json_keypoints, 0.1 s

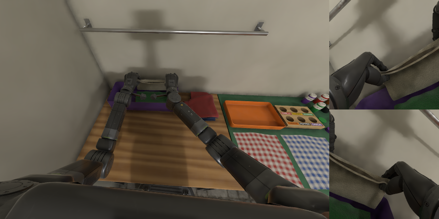R 676 42 940, 78 14 -62, 62 2 78, 2, tips 15 34 125, 22 51 126, 1 50 126, -13 47 121, -28 88 110. L 669 230 940, 79 -8 -61, -61 -2 -79, 3, tips 16 -32 125, 22 -50 125, 9 -51 127, -12 -47 122, -27 -88 110. Base. Head 5 52. Camera 75 8 1417, 60 5 -80, 9 -100 0
{"right": {"points": [582.5, 25.9, 1013.6, 668.8, 42.1, 931.0, 682.3, 42.5, 948.1], "thumb": [14.8, 33.7, 125.1], "index": [22.1, 51.3, 125.9], "middle": [1.5, 49.8, 126.5], "ring": [-12.6, 46.9, 121.2], "little": [-27.8, 87.5, 109.7]}, "left": {"points": [574.2, 238.7, 1013.4, 661.5, 229.4, 930.8, 675.8, 229.9, 949.1], "thumb": [15.6, -31.9, 125.2], "index": [21.9, -49.6, 125.5], "middle": [8.7, -50.6, 126.6], "ring": [-12.4, -46.6, 121.8], "little": [-27.4, -87.5, 109.7]}, "base": [0.0, 0.0, 0.000], "head": [0.087, 0.906]}

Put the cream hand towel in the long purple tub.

{"right": {"points": [583.8, 25.7, 1011.6, 666.5, 41.7, 925.6, 679.6, 42.1, 940.7], "thumb": [19.2, 71.7, 106.6], "index": [18.4, 29.7, 115.1], "middle": [5.5, 37.6, 119.9], "ring": [-12.6, 47.4, 121.2], "little": [-27.1, 88.3, 109.7]}, "left": {"points": [575.3, 239.1, 1011.7, 659.0, 229.3, 925.7, 672.1, 229.8, 940.8], "thumb": [19.7, -70.8, 106.3], "index": [18.2, -28.4, 115.6], "middle": [4.7, -38.0, 119.8], "ring": [-12.3, -47.2, 121.1], "little": [-27.1, -88.8, 109.7]}, "base": [-0.1, 0.0, 0.000]}
